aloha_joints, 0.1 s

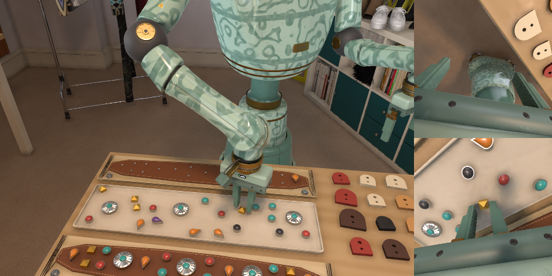R joints 38 51 -74 86 -144 72 75, 376 -333 32, 0 0 -100, -83 -56 0, 23. L joints 14 -4 -9 93 46 -131 57, 408 172 101, 0 0 -100, 0 -100 0, 110. Torso joints 447. Base. Camera 845 -683 628, -73 39 -57, 48 88 -1
[0.239, -0.063, -0.156, 1.620, 0.800, -2.289, 0.991, 1.00, 0.659, 0.889, -1.285, 1.502, -2.511, 1.254, 1.307, 0.21, 0.447, 0.000, 0.000, 0.000]

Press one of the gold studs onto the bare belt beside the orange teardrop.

[0.239, -0.063, -0.156, 1.620, 0.800, -2.289, 0.990, 1.00, 0.647, 0.870, -1.284, 1.467, -2.512, 1.232, 1.305, 0.21, 0.447, 0.000, 0.000, 0.000]
